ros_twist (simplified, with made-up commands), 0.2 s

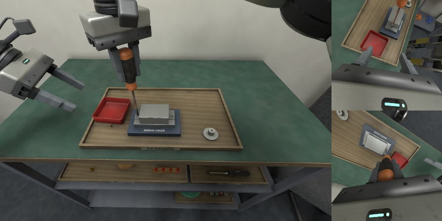R 406 106 197, 0 0 -100, -68 74 0, 29. L 388 253 139, 13 -64 -75, -98 -21 0, 75. Base. Head 3 46. Camera 120 4 376, 69 4 -72, 6 -100 0

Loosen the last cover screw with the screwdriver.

right_twist: {linear: {x: 0.001, y: 0.001, z: 0.025}, angular: {x: -0.04, y: 0.00, z: -1.04}}
right_gripper: {position: 0.019}
left_twist: {linear: {x: 0.000, y: 0.000, z: 0.000}, angular: {x: 0.00, y: 0.00, z: 0.00}}
left_gripper: {position: 0.075}
cmd_vel: {linear: {x: 0.000, y: 0.000}, angular: {z: 0.00}}
head: {pan: 0.00, tilt: 0.00}
